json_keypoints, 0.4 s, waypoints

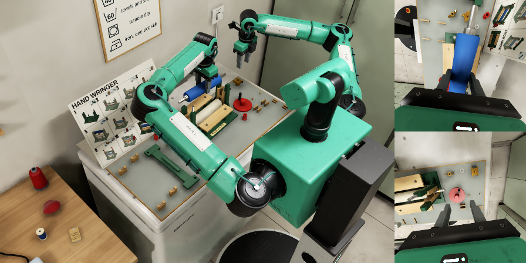R 602 -314 228, 0 0 -100, 12 -99 0, 48. L 577 -47 253, 1 -1 -100, 100 1 1, 43. Camera -268 775 1267, 49 -46 -74, -67 -74 2
{"right": {"points": [602.0, -314.2, 348.1, 598.0, -280.0, 228.3, 606.4, -347.3, 228.0]}, "left": {"points": [576.1, -46.6, 372.9, 608.9, -47.0, 253.2, 545.6, -47.8, 252.6]}}

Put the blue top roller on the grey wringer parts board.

{"right": {"points": [601.5, -313.3, 348.6, 597.6, -279.2, 228.7, 606.0, -346.5, 228.5]}, "left": {"points": [545.7, 84.2, 368.5, 571.2, 73.3, 248.8, 522.4, 94.9, 248.3]}}
